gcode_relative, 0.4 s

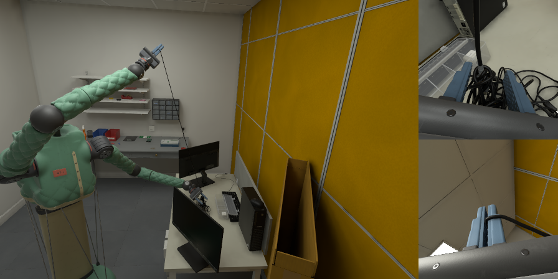R 446 491 1292, 13 74 66, 51 52 -68, 3. L 496 870 105, 95 3 -32, -14 -86 -49, 47. Camera 1577 -397 1236, -60 73 -33, 76 65 4

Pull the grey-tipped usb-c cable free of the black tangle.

T1 G91 G1 X-0.4 Y-7.2 Z21.0 A0.0 B0.0 C0.0 S0.0
T2 G91 G1 X-1.8 Y1.1 Z-5.2 A-11.3 B-1.0 C3.9 S43.8
